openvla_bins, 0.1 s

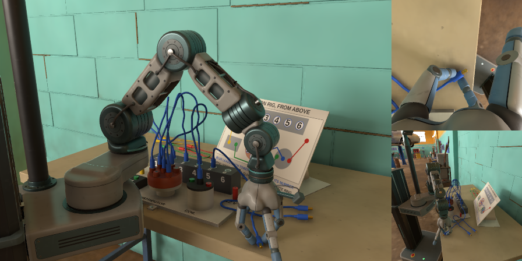R 161 271 964, 2 96 27, -99 6 -15, 12, tips 0 -15 158, 124 0 138, 0 16 158, -124 0 138. Base. Camera 529, -2 -96 -27

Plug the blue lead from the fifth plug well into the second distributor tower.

128 128 128 128 128 128 0 128 129 127 127 128 129 128 126 127 129 128 129 128 128 128
